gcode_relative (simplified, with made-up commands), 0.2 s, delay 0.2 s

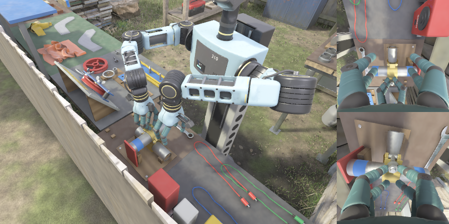R 456 42 146, -7 19 -98, -94 -33 0, 16, tips 19 -15 131, 19 16 131, -19 14 130, -19 -15 130. L 435 175 216, 0 0 -100, 98 18 0, 70, tips 18 43 131, 19 -43 132, -19 -43 131, -19 43 132. Base. Camera 714 557 809, -40 -57 -72, -83 55 2

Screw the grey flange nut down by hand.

T1 G91 G1 X6.0 Y-3.7 Z-0.5 A0.3 B-0.1 C-24.8 S0.5
T1 M100 (thumb) 0.0 1.0 0.2
T2 G91 G1 X0.0 Y0.0 Z0.0 A0.0 B0.0 C0.0 S70.4
